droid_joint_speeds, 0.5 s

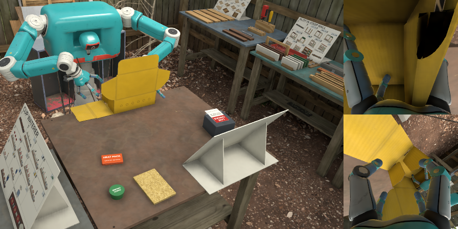R joints 54 46 -39 103 90 -78 -35, 463 -116 889, 0 58 -81, -2 81 58, 100, tips 0 -56 123, 56 0 123, 0 57 123, -57 0 123. L joints 69 49 -74 99 77 -80 17, 467 200 774, 2 -1 -100, -69 73 -2, 74, tips 0 44 124, 102 0 103, 0 -44 123, -103 0 102. Torso joints 372. Base. Camera 1822 -606 1706, -67 50 -55, 54 84 9

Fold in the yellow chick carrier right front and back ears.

[-0.04, 0.03, 0.01, 0.04, 0.00, 0.01, 0.06, 0.21, 0.000, 0.000, 0.000, 0.000, 0.000, 0.000, 0.000, 0.000, 0.000, 0.000, 0.000, 0.000, 0.00, 0.00, 0.00, 0.00, 0.00, 0.00, 0.00, 1.00, 0.000, -0.092, -0.032, -0.150, 0.000, 0.034, 0.000, 0.095, -0.039, 0.150, 0.000, 0.035, 0.000, 0.000, 0.000, 0.000]
